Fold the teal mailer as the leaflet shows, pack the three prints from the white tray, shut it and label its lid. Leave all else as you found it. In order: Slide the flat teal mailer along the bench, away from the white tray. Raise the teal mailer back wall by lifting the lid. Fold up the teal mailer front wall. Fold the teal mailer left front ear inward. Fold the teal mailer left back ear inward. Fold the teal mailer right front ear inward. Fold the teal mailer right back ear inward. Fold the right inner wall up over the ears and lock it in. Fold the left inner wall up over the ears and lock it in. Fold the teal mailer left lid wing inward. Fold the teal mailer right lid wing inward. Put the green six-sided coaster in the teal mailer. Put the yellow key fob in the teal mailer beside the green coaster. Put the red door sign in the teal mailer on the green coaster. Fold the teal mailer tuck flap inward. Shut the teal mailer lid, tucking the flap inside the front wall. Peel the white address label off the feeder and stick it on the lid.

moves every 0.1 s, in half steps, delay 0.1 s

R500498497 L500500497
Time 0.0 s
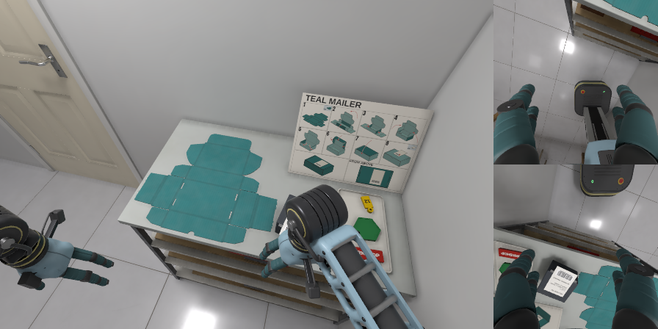C551 R522637291500600500400500495112t519434631i519566631m481566631r481434631e550605224 L404639287500600500600500505112t519566631i519434631m481434631r481566631e374603219

R500496497 L500496497
R500490497e498490503 L500488497e502492504
R500478497e498480503 L500478497e502480504
R500466497e499466502 L500466497e500466503
R500452497e498456503 L500454497e503456502
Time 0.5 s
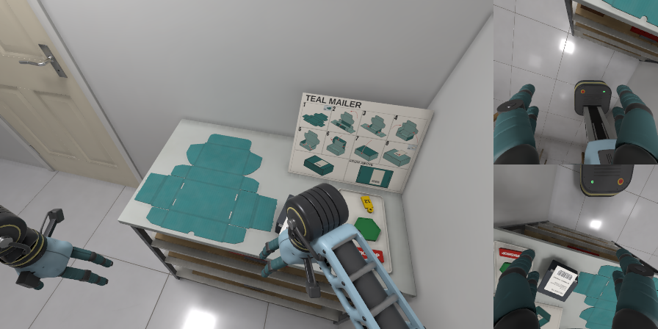C551 R522635291500600500400500495112t519434631i519566631m481566631r481434631e550603224 L403638287500600500600500505112t519566631i519434631m481434631r481566631e374602219

R500442497e495450504 L500442497e505450503
R501436498e494446505 L501436498e507448505
R501438498e495446504 L501438498e505446503
R498442499e498446503 L500442497e502446504
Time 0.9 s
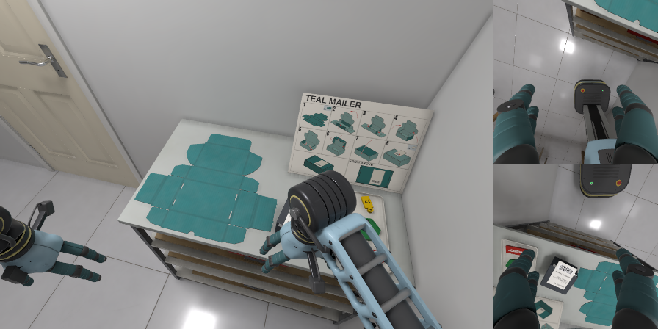C551 R522627291500600500400500495112t519434631i519566631m481566631r481434631e550596224 L403629287500600500600500505112t519566631i519434631m481434631r481566631e374594219

R498442499e496444502 L500442497e503446502
R500444497e498446503 L500444497e500446503
R500444497e498446503 L500444497e502446504
R500444497e498446503 L500444497e502446504
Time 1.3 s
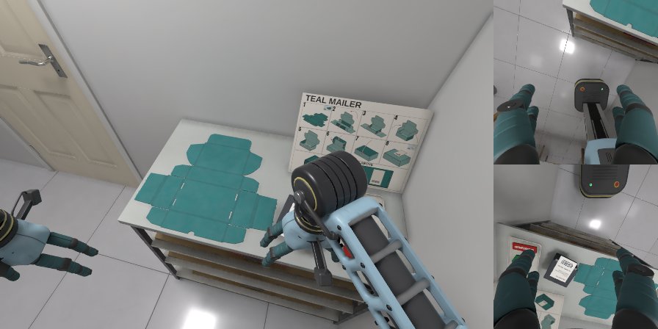C551 R522617291500600500400500495112t519434631i519566631m481566631r481434631e550586224 L404620287500600500600500505112t519566631i519434631m481434631r481566631e375585219

R500444497e498446503 L498444499e502446504
R500444497e498446503 L498444499e503446502
R500446497e499446502 L500446497e500446503
R500444497e498446503 L500444497e500446503
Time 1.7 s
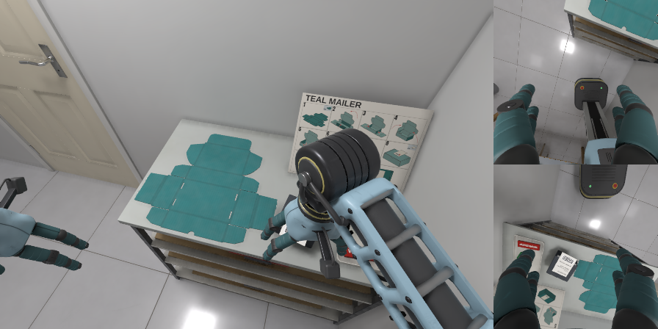C551 R522608291500600500400500495112t519434631i519566631m481566631r481434631e550577224 L403610287500600500600500505112t519566631i519434631m481434631r481566631e375576219

R500444497e498444503 L500444497e500446503
R500442497e498444503 L500442497e502446504
R500444497e498444503 L500444497e503446502
R500444497e498446503 L500446497e503446502
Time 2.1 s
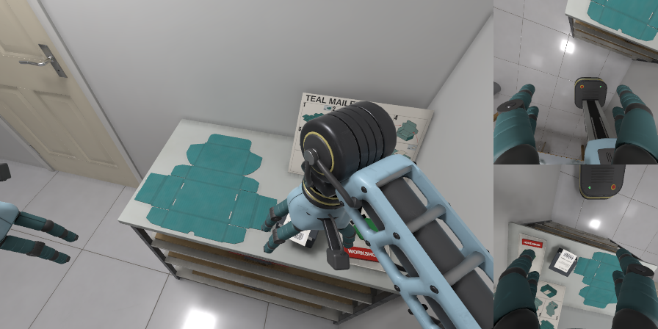C551 R522599291500600500400500495112t519434631i519566631m481566631r481434631e550568224 L403601287500600500600500505112t519566631i519434631m481434631r481566631e374567219

R500444497e498446503 L500446497e503446502
R500444497e498446503 L500444497e502446504
R500444497e498446503 L500444497e502446504
R500446497e498446503 L500444497e502448504
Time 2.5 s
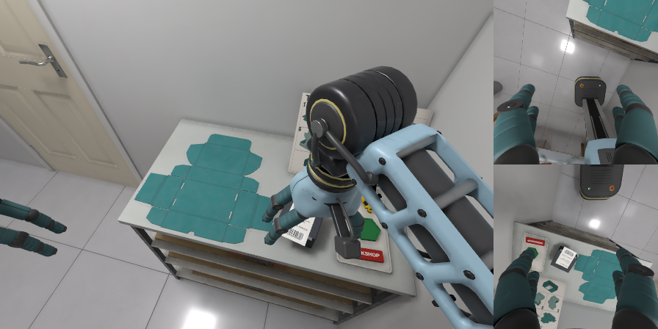C551 R522590291500600500400500495112t519434631i519566631m481566631r481434631e550559224 L403592287500600500600500505112t519566631i519434631m481434631r481566631e375558219

R500448497e498448503 L500448497e500448503
R500454497e500450503 L500452497e499450502
R500462497e503454502 L500462497e496454502
R500474497e503468502 L500474497e498468503
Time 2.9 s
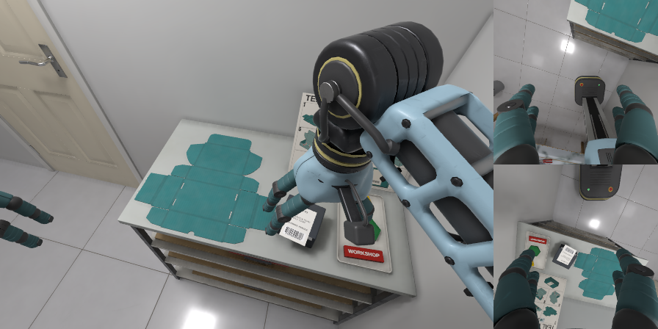C551 R522581291500600500400500495112t519434631i519566631m481566631r481434631e550550224 L403584287500600500600500505112t519566631i519434631m481434631r481566631e374549219

hold
hold
hold
hold
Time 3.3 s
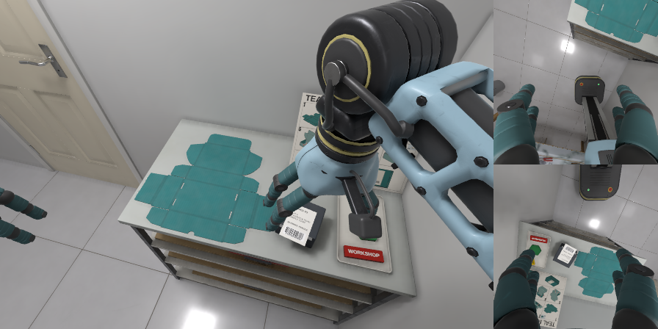C551 R522578291500600500400500495112t519434631i519566631m481566631r481434631e551546224 L403581287500600500600500505112t519566631i519434631m481434631r481566631e374545219

B503503498
B510509493
B519517486
B527524480
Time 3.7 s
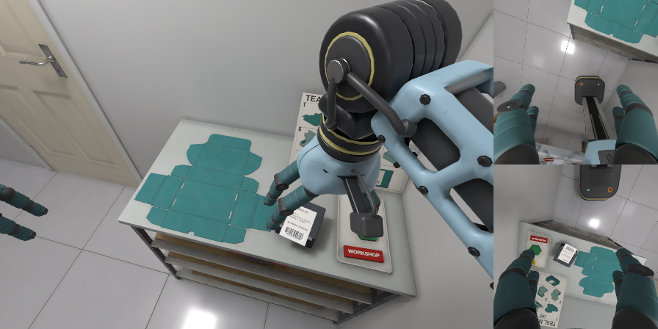C551 R522578291500600500400500496112t519434631i519566631m481566631r481434631e549546224 L404580289500600500600500504112t519566631i519434631m481434631r481566631e373545221

B535531476
B542536471
B547540467
B550543464
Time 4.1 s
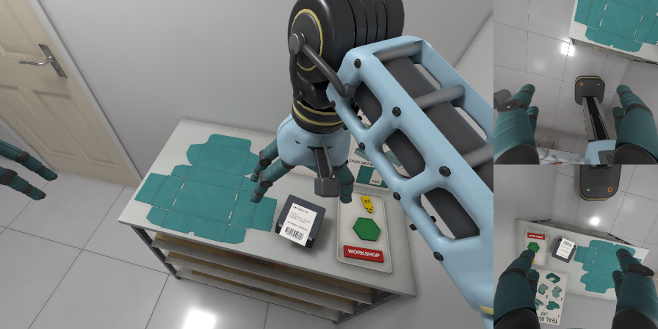C551 R517578302500600500400500504112t519434631i519566631m481566631r481434631e540546232 L398581309500600500600500496112t519566631i519434631m481434631r481566631e364545240

B552545463
B553545463
B552544464
B549542466
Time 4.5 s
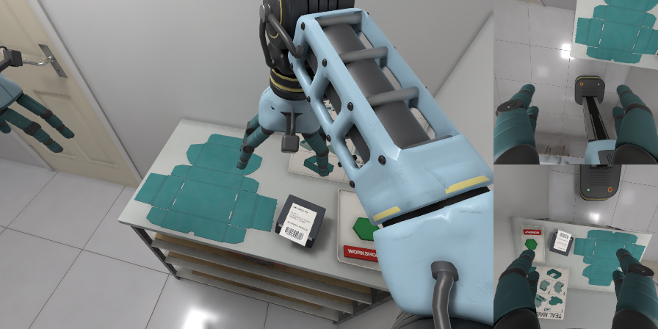C551 R512578317500600500401500515112t519434631i519566631m481566631r481434631e528546244 L394581336500600500599500486112t519566631i519434631m481434631r481566631e354545271

B545539468
B540534472
R503498492 B533528477
B525522482
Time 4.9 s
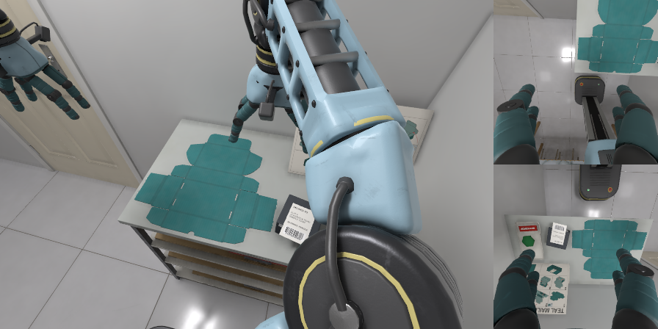C551 R508578330501600500403501523112t519434631i519566631m481566631r481434631e518546255 L393581359500600500597500477112t519566631i519434631m481434631r481566631e347545299

B516515488
B508507494
hold
hold
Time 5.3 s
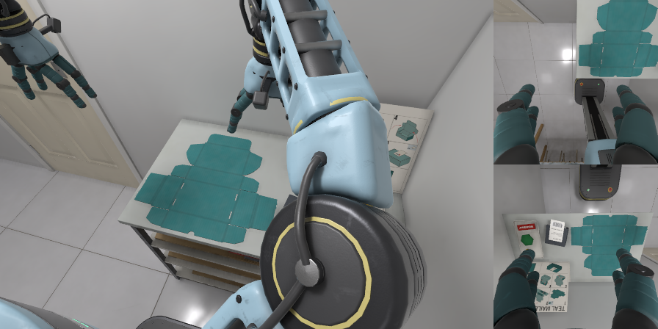C551 R508578334501600500403501526112t519434631i519566631m481566631r481434631e515546260 L394581367500600500597500474112t519566631i519434631m481434631r481566631e345545310

hold
hold
L498502503
hold
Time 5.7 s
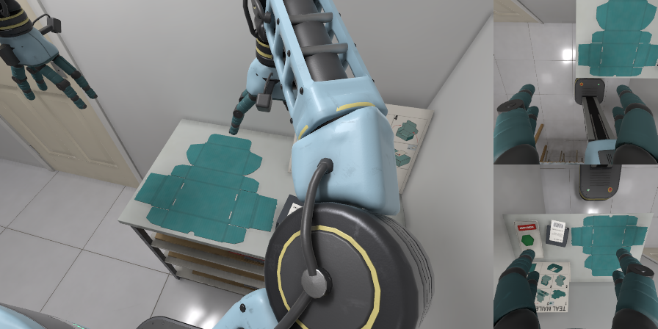C551 R508578333500600500403500526112t519434631i519566631m481566631r481434631e515546260 L394581366500600500597500474112t519566631i519434631m481434631r481566631e345545310

hold
hold
hold
hold
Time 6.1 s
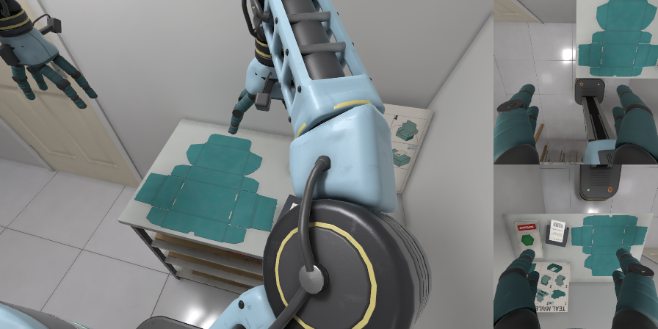C551 R508578333500600500403500526112t519434631i519566631m481566631r481434631e515546260 L394581366500600500597500474112t519566631i519434631m481434631r481566631e345545310

hold
L500500497
L508504496500500497500
L523514495497498490500
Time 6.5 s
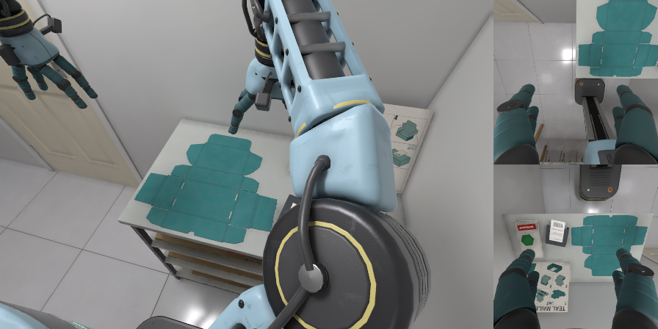C551 R508578334500600500403500526112t519434631i519566631m481566631r481434631e515546261 L394581366500600500597500474112t519566631i519434631m481434631r481566631e345545310

L548528495494496481500e509508511
L575544492491494471500e513512516
L601556486485488462500e515516520
L628564475478482452500e516522526
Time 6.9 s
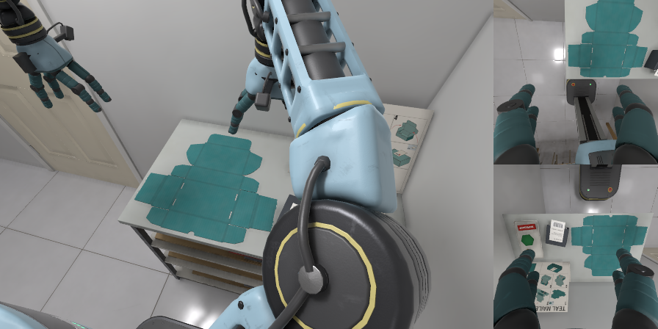C551 R508578333500600500403500526112t519434631i519566631m481566631r481434631e515546261 L403586365510599496597489476112t519566631i519434631m481434631r481566631e346546312

L649568466469474444500e517528532
L667568459459462437500e519534536
L677564454447450433500e522540538
L682560455434434431500e523546541
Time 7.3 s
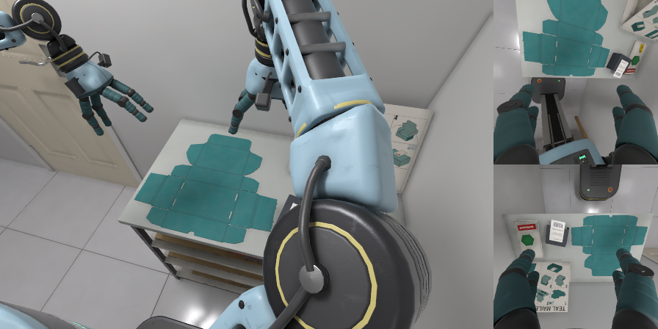C551 R508578333500600500403500526112t519434631i519566631m481566631r481434631e515546261 L428597360541590483591458496112t519566631i519434631m481434631r481566631e349550316

L679556462420418433500e523552541
L665560478405402440500e524558542
L643572499391386453500e524564542
L613600514379374466500e524570542
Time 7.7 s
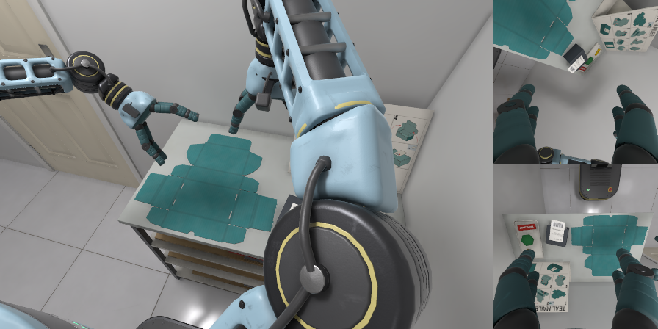C551 R508578333500600500403500526112t519434631i519566631m481566631r481434631e515546260 L459606354578559477560442556112t519566631i519434631m481434631r481566631e353557322

L577640520370362484500e524574539
L534686514362354505500e526578536
L499696526358342517500e536570528
L482662553360328521500e553556518
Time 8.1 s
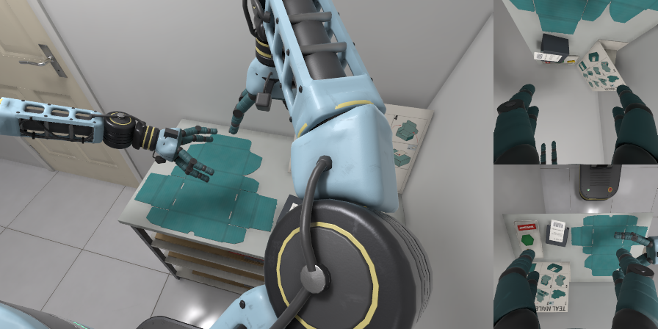C551 R508578333500600500403500526112t519434631i519566631m481566631r481434631e515546260 L472628358589545508490502600112t519566631i519434631m481434631r481566631e358568328

L470612574362314515500e564544511
L465568571366314498500e557538506
L460534560380320479500e539546508
L455516549397328466500
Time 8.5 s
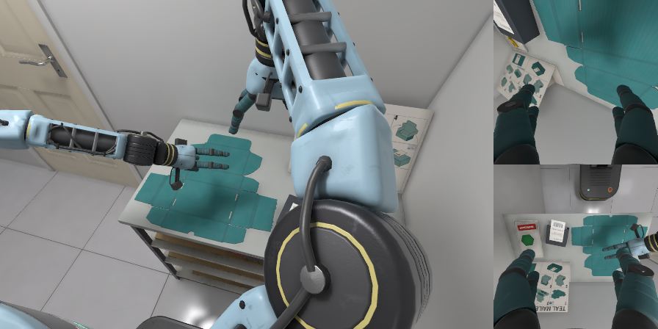C551 R509578333500600500403500526112t519434631i519566631m481566631r481434631e515546260 L467647371558571540419555520112t519566631i519434631m481434631r481566631e366576331

L448510542407332461500
L443512528416336463500e513548506
L440514516423342467500e508550506
L438518505431348473500e507550505
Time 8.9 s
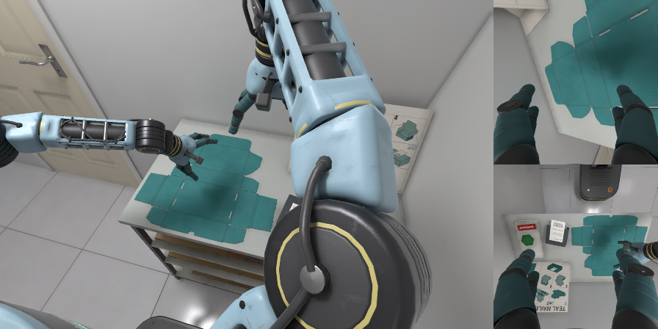C551 R508578333500600500403500526112t519434631i519566631m481566631r481434631e515546260 L459649378533585542461553424112t519566631i519434631m481434631r481566631e369583332

L437518495436356479500e508542503
L439520486442366486500e510538503
L441518480447376492500e504538501
L446516476453388496500e507536500
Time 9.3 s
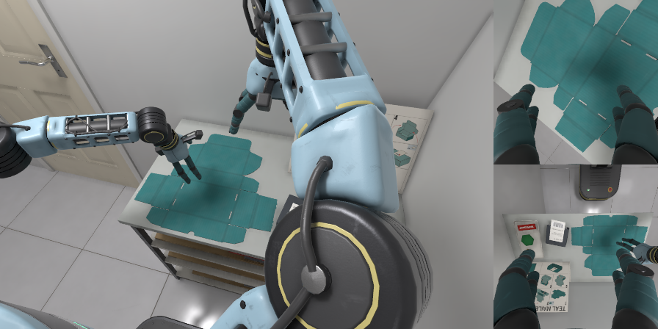C551 R508578333500600500403500526112t519434631i519566631m481566631r481434631e515546260 L448653377514595527538520410112t519566631i519434631m481434631r481566631e370591333

L451512475460402501500e507530500
L459510476465416505500e508524499
L466506476471432506500e507524497
L472504480478446507500e508518499
